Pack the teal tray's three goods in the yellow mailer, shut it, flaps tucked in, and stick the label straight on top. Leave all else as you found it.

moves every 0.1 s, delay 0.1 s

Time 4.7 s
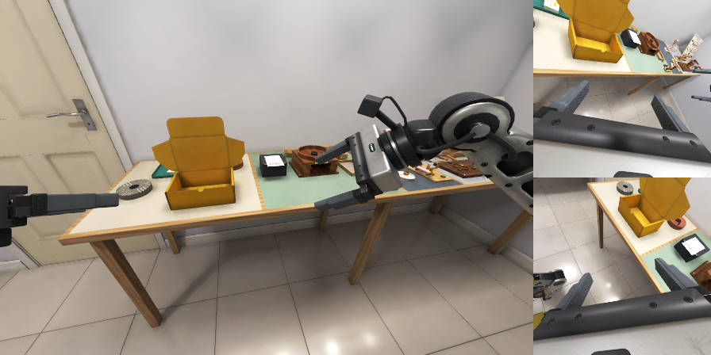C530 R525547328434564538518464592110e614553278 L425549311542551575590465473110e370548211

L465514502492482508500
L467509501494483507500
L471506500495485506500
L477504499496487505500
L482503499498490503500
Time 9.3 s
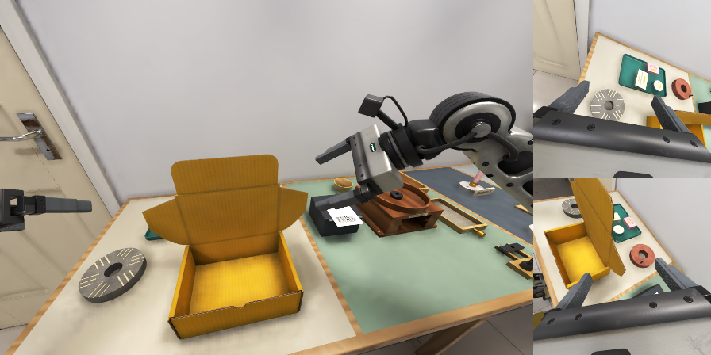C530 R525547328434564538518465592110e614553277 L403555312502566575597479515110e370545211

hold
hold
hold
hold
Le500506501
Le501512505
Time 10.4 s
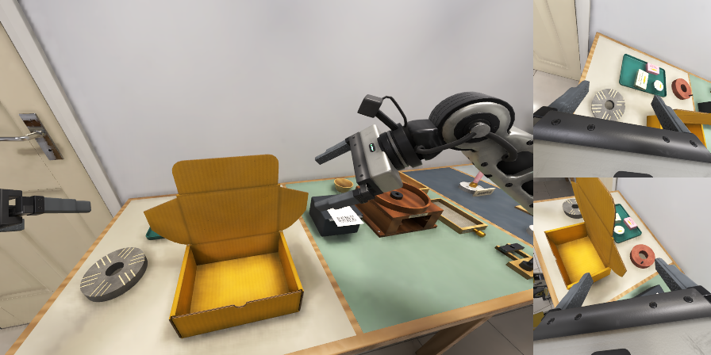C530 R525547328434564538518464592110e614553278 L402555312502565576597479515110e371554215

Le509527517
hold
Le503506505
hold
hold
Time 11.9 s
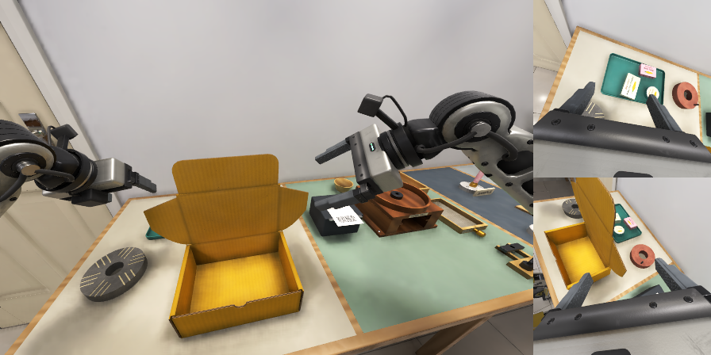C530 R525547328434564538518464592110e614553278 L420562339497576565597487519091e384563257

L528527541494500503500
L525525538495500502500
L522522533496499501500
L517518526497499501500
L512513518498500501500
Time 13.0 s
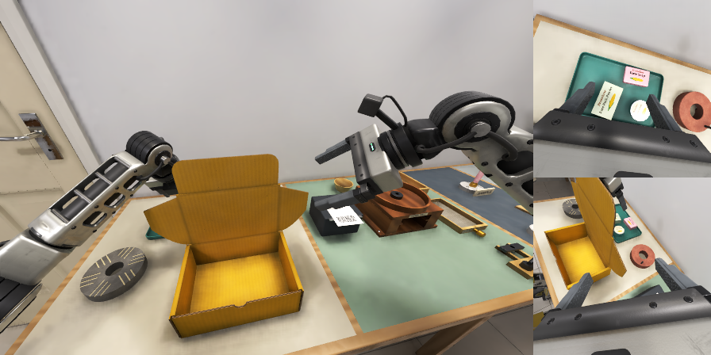C530 R525547328434564538518464592110e614553278 L437578364491583555598496521091e406563279

L500500500e497497499
Le489485499
Le484477498
Le484474498
Le486472499
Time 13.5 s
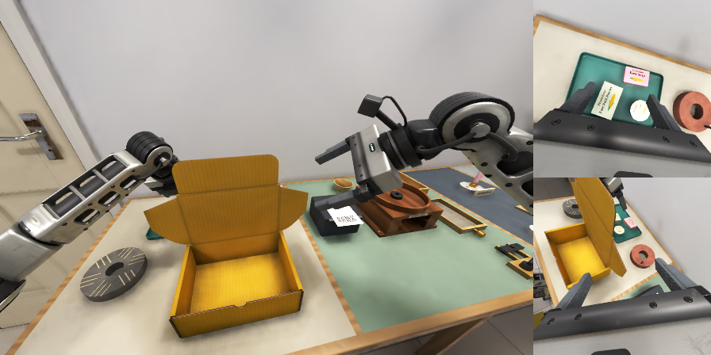C530 R525547328434564538518465592110e614553278 L437578363491583555598496521091e402558279

Le488474498
Le490473498
Le492473498
Le494470499
Le495470499
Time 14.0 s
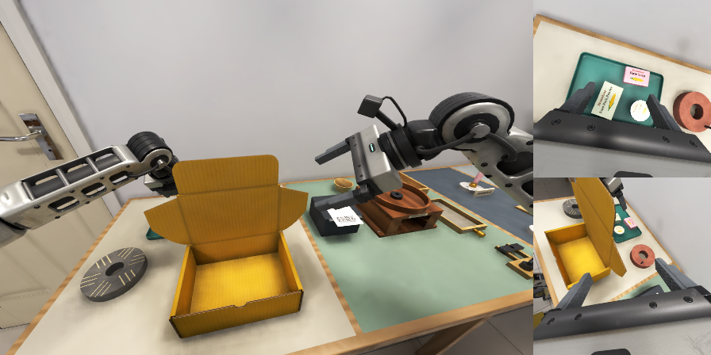C530 R525548328434564538518465592110e614553278 L437578363492583555598496521091e396544278

L500500500e498472498
Le500473499
Le502472499
Le504471499
Le506472499
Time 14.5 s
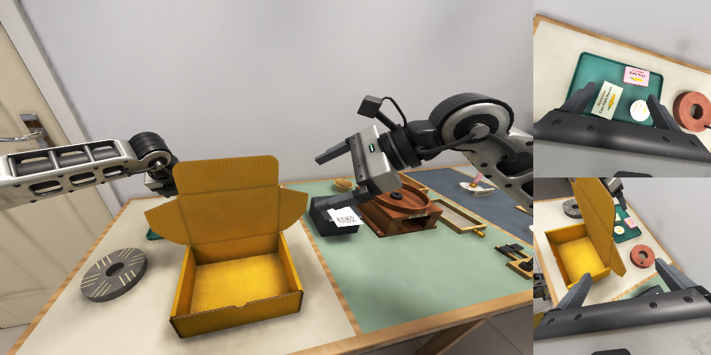C530 R525548328434564538518464592110e614553278 L437578363492583555598496521091e396528278

Le508471499
Le510472499
Le510476499
hold
hold
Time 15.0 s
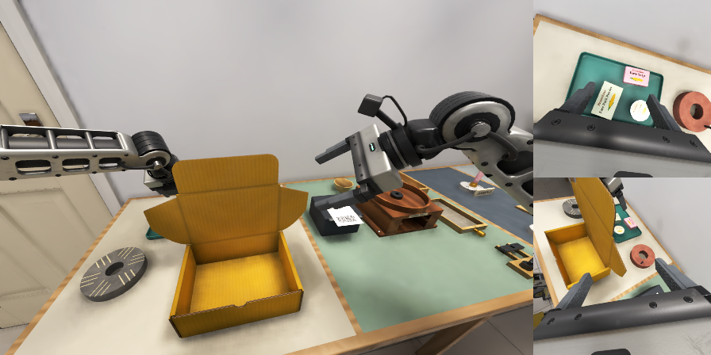C530 R525547328434564538518465592110e614553278 L437578363492583555598496521091e400513277

hold
hold
L503503505
L507507511498500501500
L513513519497500501500
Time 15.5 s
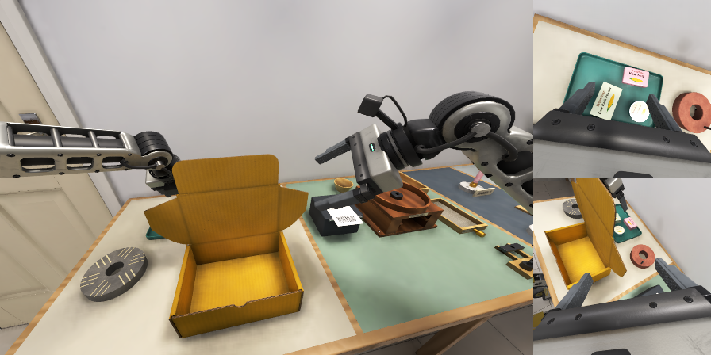C530 R525547328434564538518464592110e614553278 L438579365492583555598496522091e401513278

L517516526496500502500
L518517526496500502500
L516514522497500501500
L509508512
L503503504
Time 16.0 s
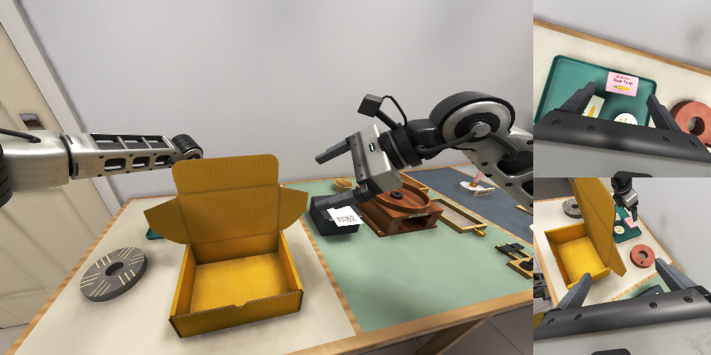C530 R525547328434564538518465592110e614553278 L446586377489587549598500522091e416521289

hold
hold
L499508503500499500500
L498516506
L498525509
L497529510
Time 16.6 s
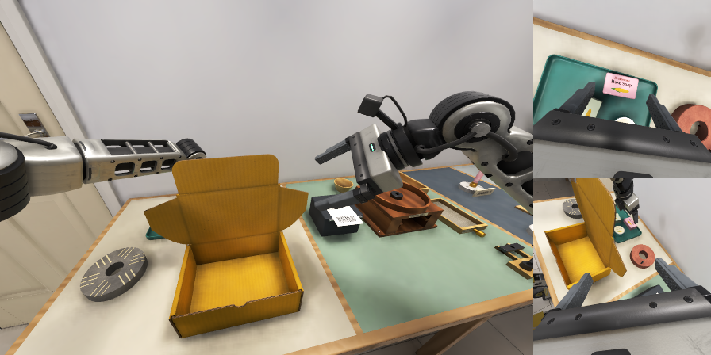C530 R525547328434564538518464592110e614553278 L446590378489586549597500523091e419524290

L498526509
L498519507500499501496
L499512505
L499509503500500500496
hold
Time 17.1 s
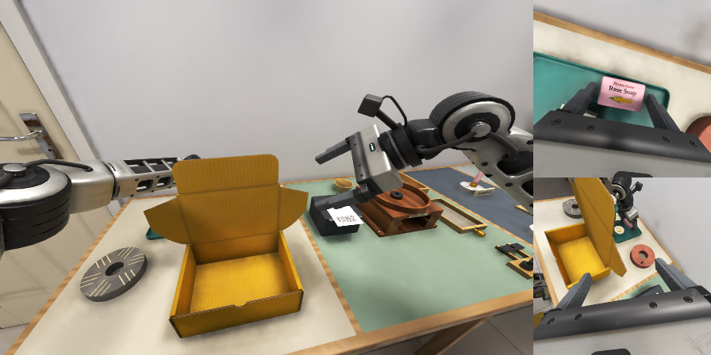C530 R525547328434564538518465592110e614553278 L445602383488587549597500523087e424533293

L500501500500500500496
L500500500
L500500500500500500496
hold
L500500500500500500496
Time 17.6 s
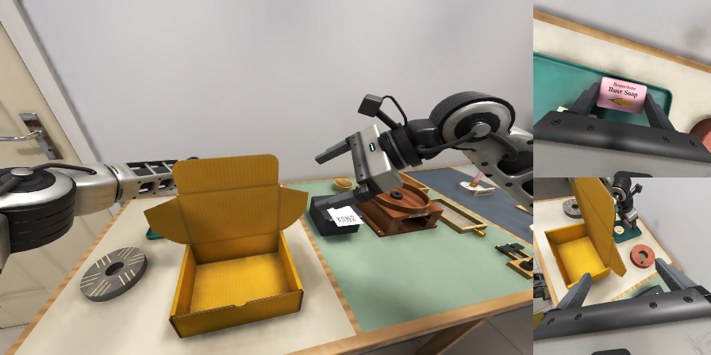C530 R525547328434564538518464592110e614553278 L445603383488587549597500523076e424534293

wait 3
L500500500500500500496
hold
hold
L500491500
L500482499
L499472496e493479497
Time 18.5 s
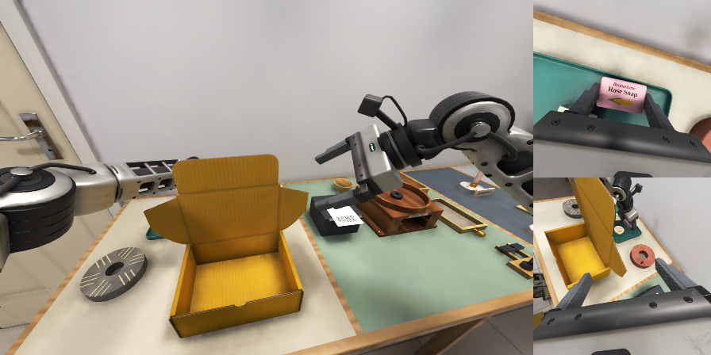C530 R525547328434564538518465592110e614553278 L445602383488587549597500523075e424534293

L498468491500501500500
L496466481500507500500
L495467471500513500500
L493465462500515500500
L492462457499516500500
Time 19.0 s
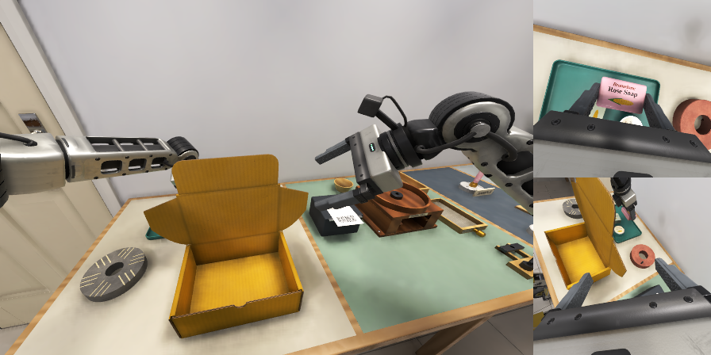C530 R525547328434564538518465592110e614553278 L443586375493586550599500514075e412520287

L492460455499517500500
L492459454500517500500
L492460454500517500500e466485458
L492460454499517500500e470489458
L493461454499518500500e473495459
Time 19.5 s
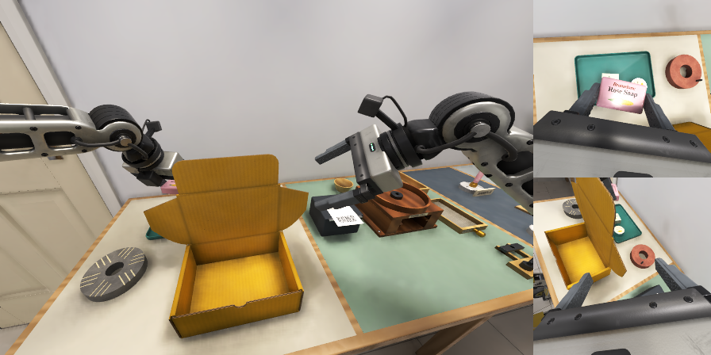C530 R525547328434564538518465592110e614553278 L439564351508586550599501483075e391509266

L495462453499520500500
L501467452499522500500
L509474450499522500500
L521485449500520500500
L532496450500518500500e494501484
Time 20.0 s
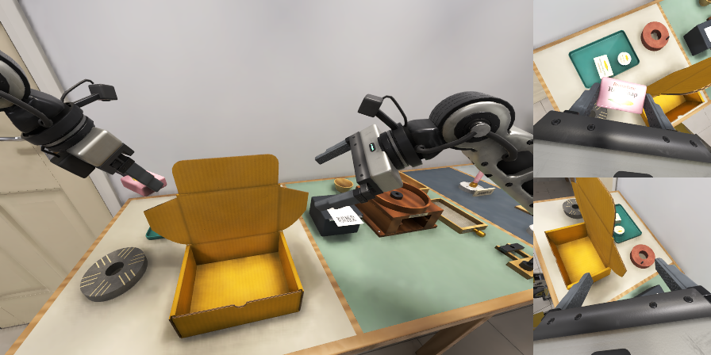C530 R525547328434564538518465592110e614553278 L438546325525587543586501448075e378509247

L541507456499516500500e499497495
L546516462499516500500e504496506
L550523470499518499500e509494517
L552526478499519499500
L552529489500518500500
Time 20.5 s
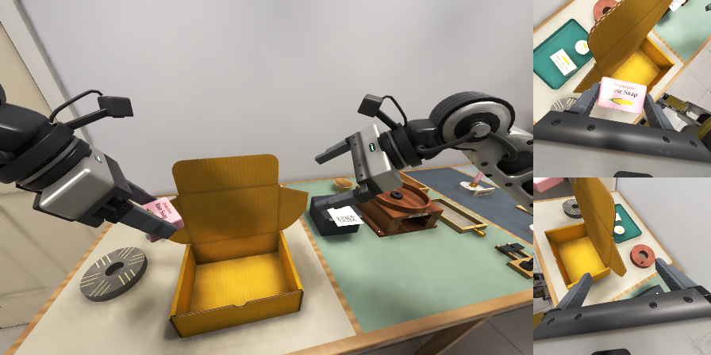C530 R525547328434564538518465592110e614553278 L460550303537587533565501424075e378508246

L550531499500518500500
L547533509500517499500
L544533517500516499500
L543533521500516499500e536513544
L541532521500515499500
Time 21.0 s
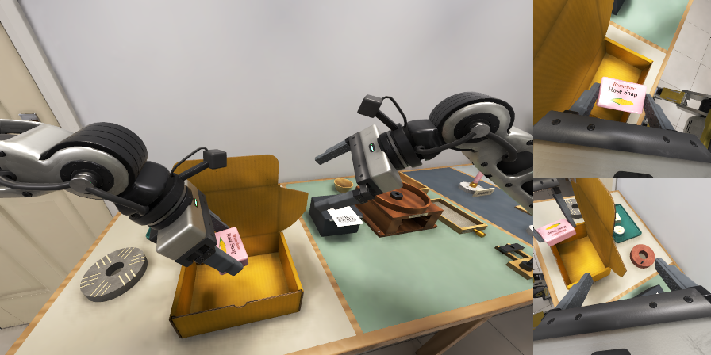C530 R525547328434564538518464592110e614553278 L485567303546587519538500407075e393508269

L534527518500513499500
L525520514500509500500
L514511508501505500500
hold
L500500501
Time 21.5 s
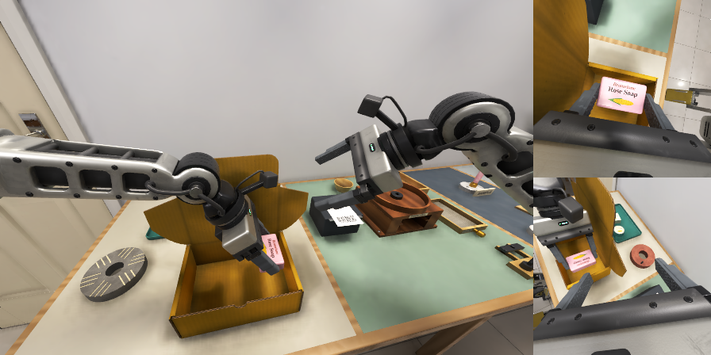C530 R525547328434564538518465592110e614553278 L501580311549587509518500402075e407516283

L500500501
L500501501
L500508500
L500517500
L500527500
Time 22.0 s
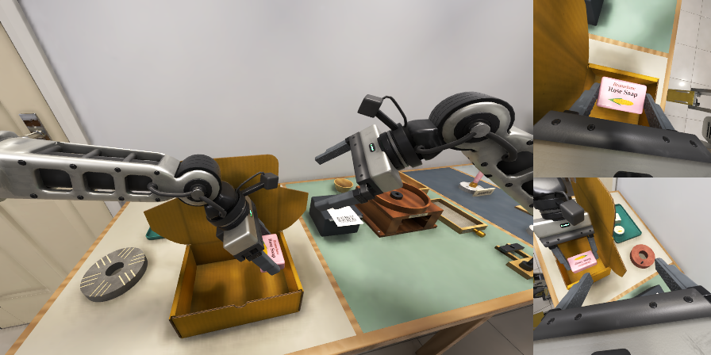C530 R525547328434564538518464592110e614553278 L501581311549587509518501402075e408517284

L500534500
L500536500
L500534500e504514505
L500525500e505510504
L500515500e502506502
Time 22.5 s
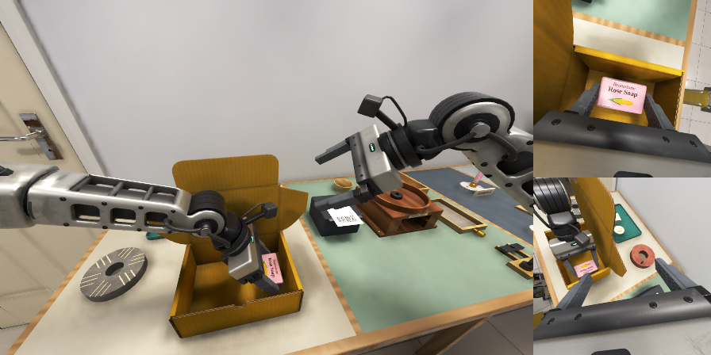C530 R525547328434564538518465592110e614553278 L501598311549587509518500402075e410525286

L499509500e500506501
L500507500e501503501
hold
L500501500500500500510
hold
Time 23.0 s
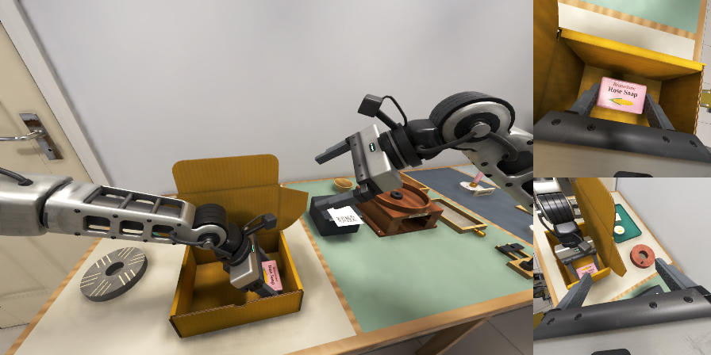C530 R525547328434564538518464592110e614553278 L501603311549587509518500402075e411527287

hold
hold
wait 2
L500490500
L500479500
L500468500
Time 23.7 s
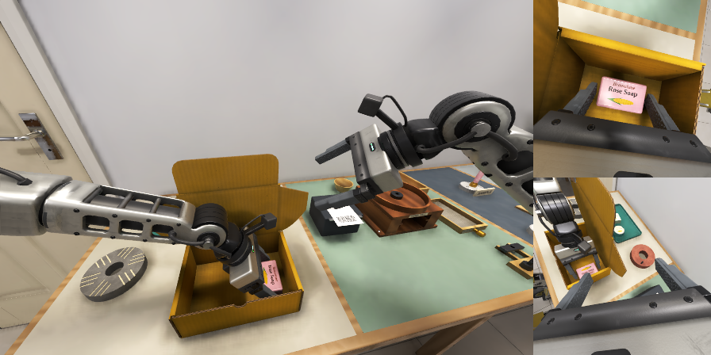C530 R525547328434564538518465592110e614553278 L501602311549587509518500402085e410527287

L500461500
L498458498
L494458495499499500495
L481460488499493500500e481474480
L469462481499487500496
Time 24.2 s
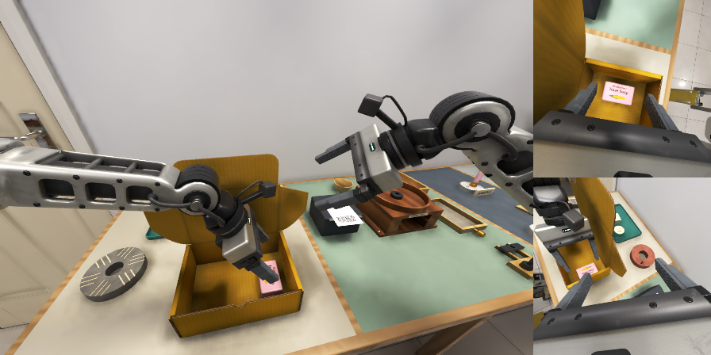C530 R525547328434564538518465592110e614553278 L500582310549587509518500402080e406517283

L462464477499484501500
L459465477499484501495
L456466483499484501500
L453466491499483501500
L451469504499482501500e475499458
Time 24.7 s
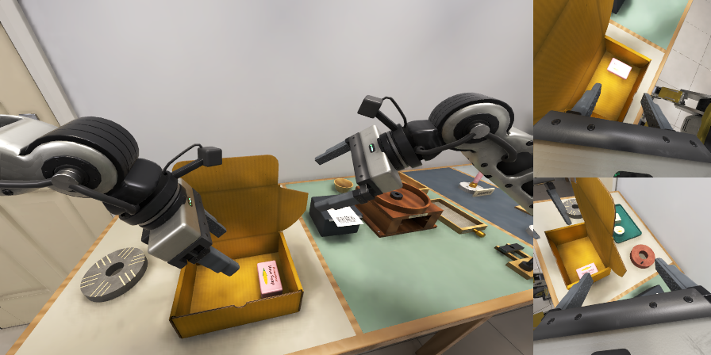C530 R525548328434564538518464592110e614553278 L480562300544587522545500411071e388506262

L450472515498481501500e482501465
L451475525498481501500
L452479533499482501500
L453484538499482501500
L454490541499481501500
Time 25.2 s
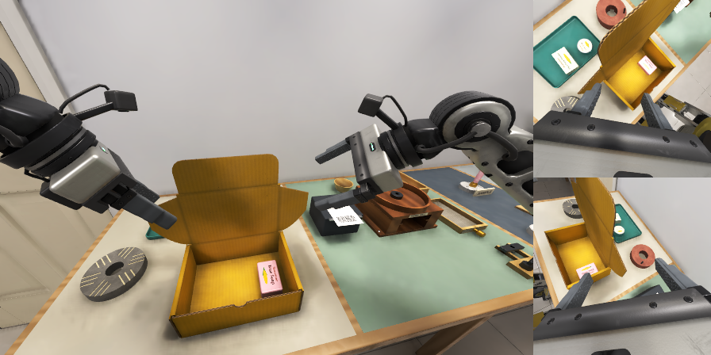C530 R525547328434564538518465592110e614553278 L453547309534588533572498431071e379507246

L459503544499479501500e504497508
L466516546499478502500
L476530545499479502500
L486542541499479501500
L494549537499481501500
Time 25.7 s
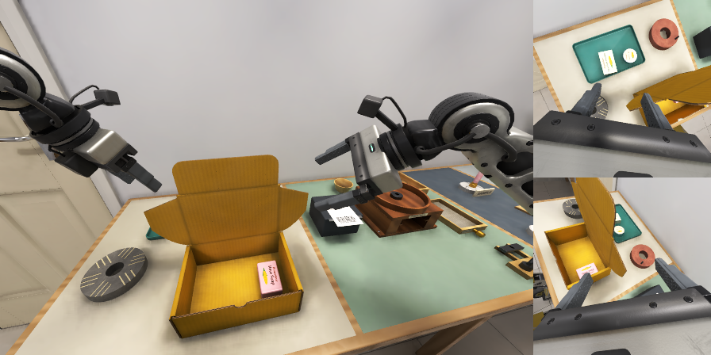C530 R525547328434564538518464592110e614553278 L434551332518590540593498462071e381507252

L500551534500483501500
L502552532500484501500e521508533
L502551530500484501500
L502543525500487501500
L502533519500490501500
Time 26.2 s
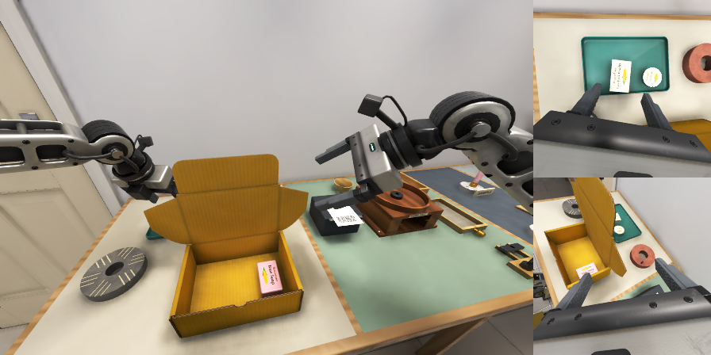C530 R525547328434564538518464592110e614553278 L433577350503591542600500494071e391512268

L502518510
L502506504
L500500501501500500500
hold
hold
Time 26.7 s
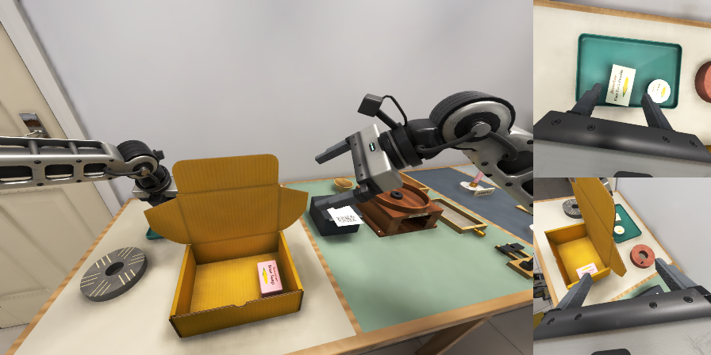C530 R525547328434564538518464592110e614553278 L433586355498591542600500503071e395515274

L500509502
L500518504
L499526506
L499529507500501500500
L499527506
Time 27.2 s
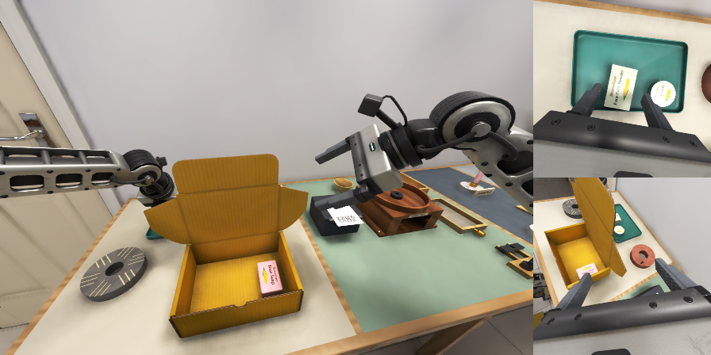C530 R525547328434564538518465592110e614553278 L433593356498591542600500503071e396519276

L500520505500500500497
L500513504
L500509503500500500497
L500505501
L500502501500500500497
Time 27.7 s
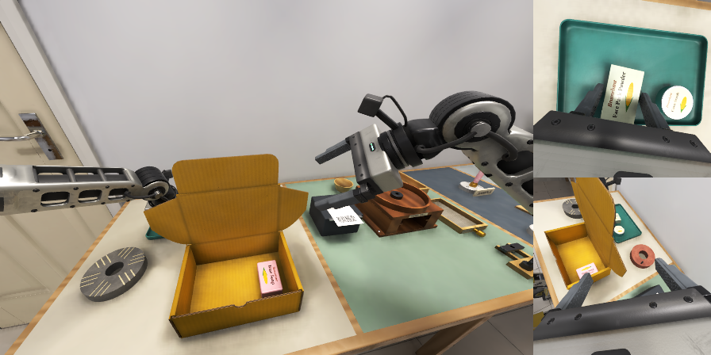C530 R525547328434564538518464592110e614553278 L433603359499591542600500503065e399525279

hold
L500500500500500500497
hold
L500499500500500500497
L500500500
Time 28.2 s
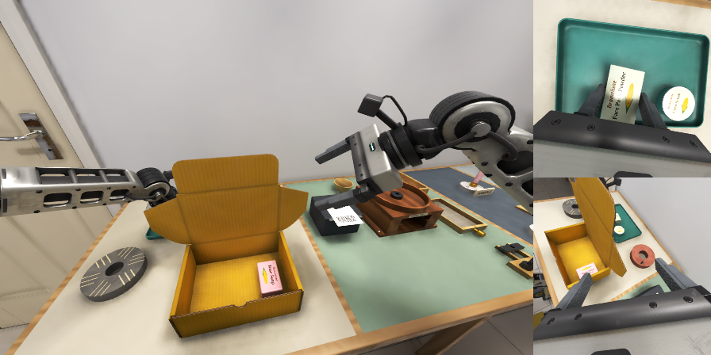C530 R525547328434564538518464592110e614553278 L433603359499591542600500503059e399525280

L500500500500500500497
hold
hold
L500500500500500500497
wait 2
L500491500
L499482499e498488496
L496475494500501500500e493484491
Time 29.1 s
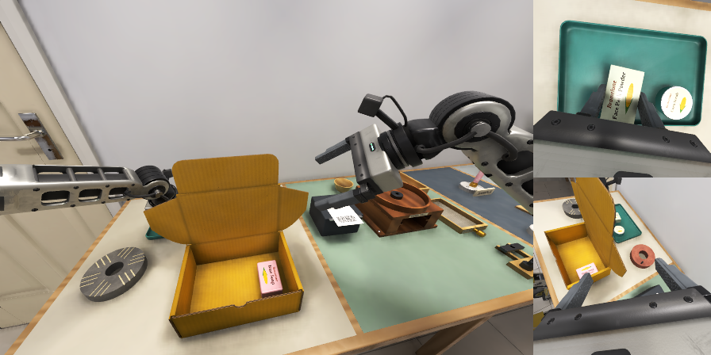C530 R525547328434564538518465592110e614553278 L433601359499591542600500503054e398524279

L490474487500503500500e485484483
L481481474500509500500
L472489462500515500500
L467493454500518500500
L468493450500519500500
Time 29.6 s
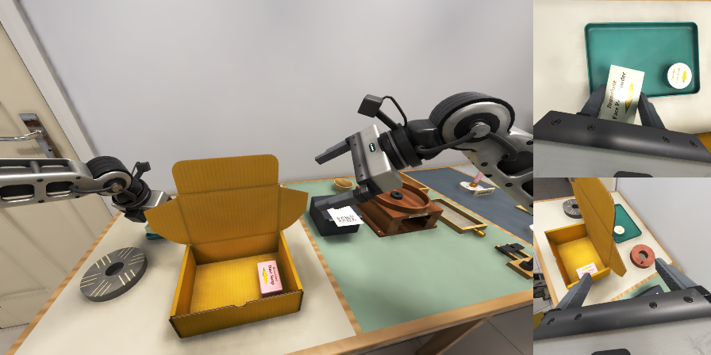C530 R525547328434564538518465592110e614553278 L423591346505591542599500486054e387518267

L477492446500520500500
L490489443499521500500
L509486445499523500500
L526485449500524500500e491506464
L539485455500522500500
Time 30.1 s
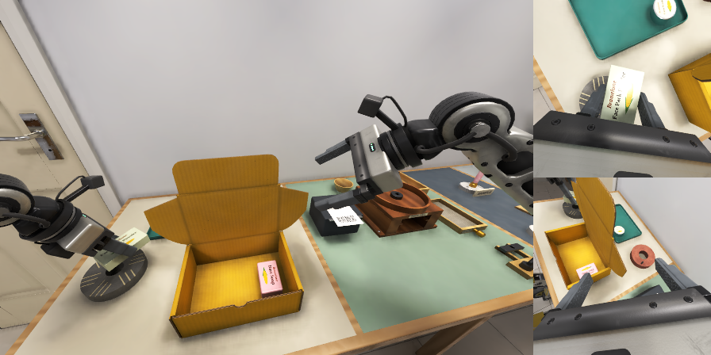C530 R525547328434564538518465592110e614553278 L418585317521590537586500449054e371524237

L546485460499520500500
L550485463499520500500
L552486466499521500500
L554489474499522500500
L556493486499522500500e515475541
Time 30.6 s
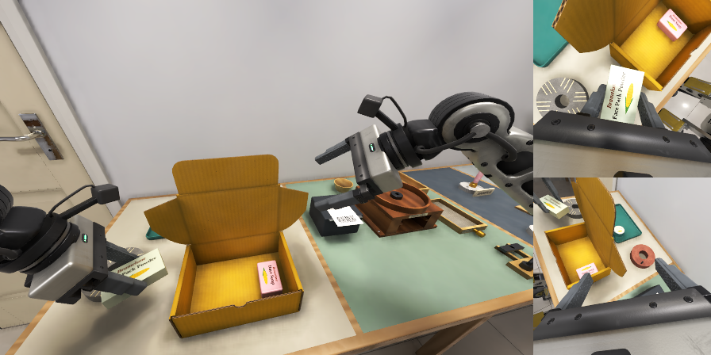C530 R525547328434564538518465592110e614553278 L443577296533591526561501420054e371523233

L555498502499520500500e524473553
L553502515500517499500e533478558
L551506525500516499500
L548507530500516499500
L540507527500514499500
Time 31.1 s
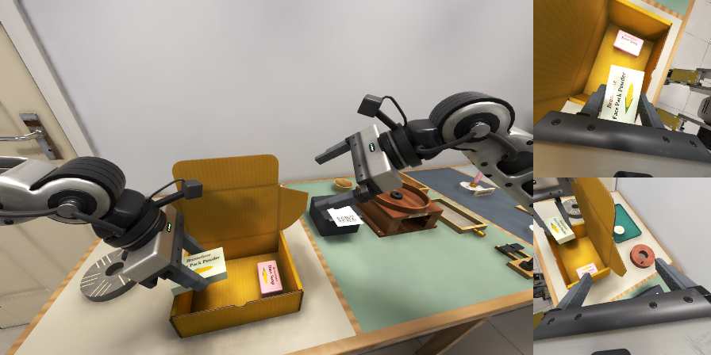C530 R525547328434564538518464592110e614553278 L472578301540591513530500405054e385511261

L529505520500510499500
L516503511
L506501505501501500500
hold
hold
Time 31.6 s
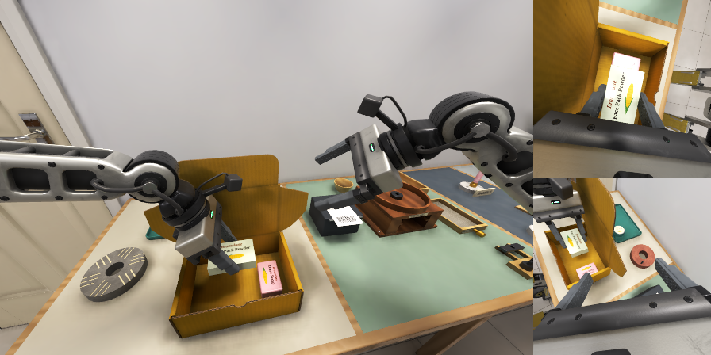C530 R525547328434564538518464592110e614553278 L482580308541591508518500402054e396513274

L499508500
L499518500
L500528500
L500533500e505512508
L500536500e504513508
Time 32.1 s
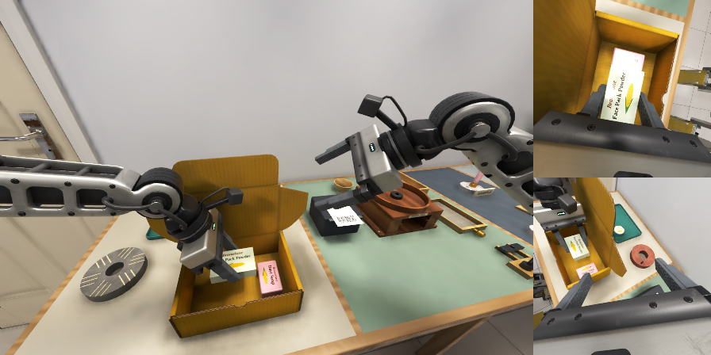C530 R525547328434564538518465592110e614553278 L482589308541591508518500402054e397516276

L500534500e505514508
L500525500
L500515500
L500509500
L499507500
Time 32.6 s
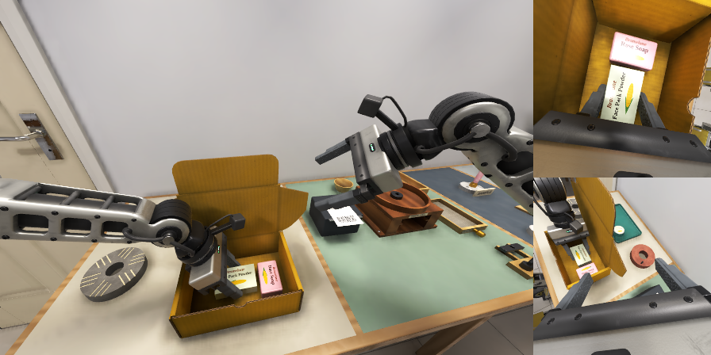C530 R525547328434564538518465592110e614553278 L482602309541591508518500402054e399522279

L500504500
L500501500500500500510
hold
hold
hold
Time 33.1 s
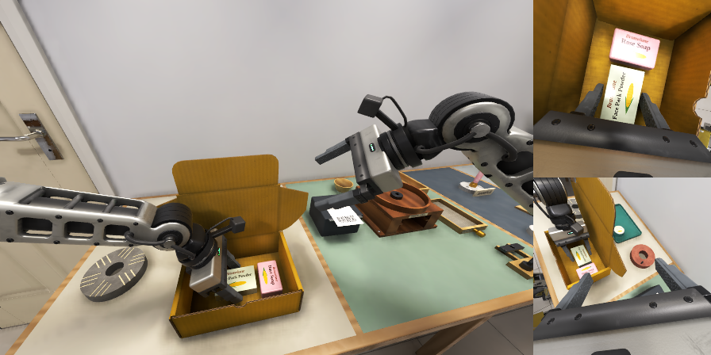C530 R525547328434564538518465592110e614553278 L482604309541591508518500402064e399523280

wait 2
L500489500
L500477500
L500466500
L499459499
L494458495
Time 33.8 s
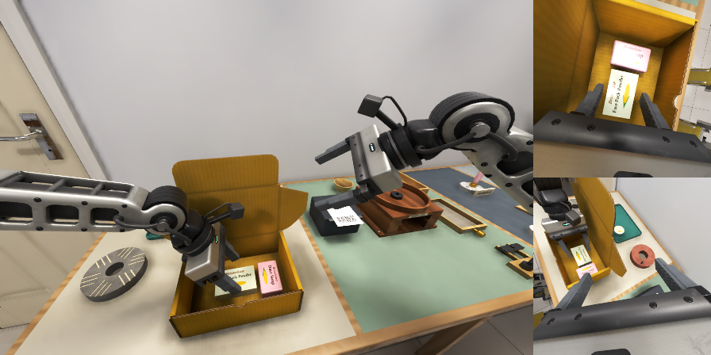C530 R525547328434564538518465592110e614553278 L482593309541591508518500402064e398519278

L486462488500499499500e483482477
L471476476500496498500
L458489466501494498503
L450496465501493498500
L447499472500493498500
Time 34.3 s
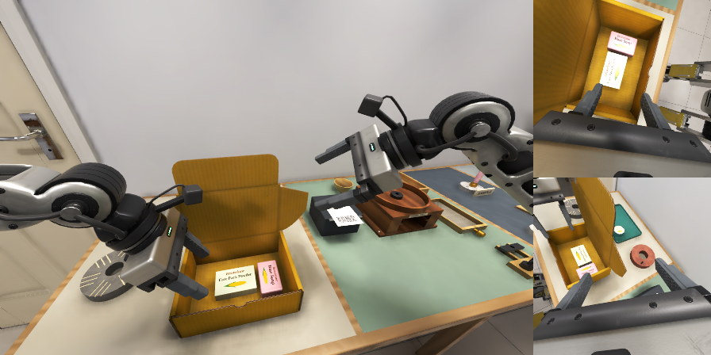C530 R525547328434564538518465592110e614553278 L467579297543589512525501403067e384514261

L446504494501492498500
L446509517501490497500e485521459
L453513536500490498500
L461514548501492498500
L465515553501493498500
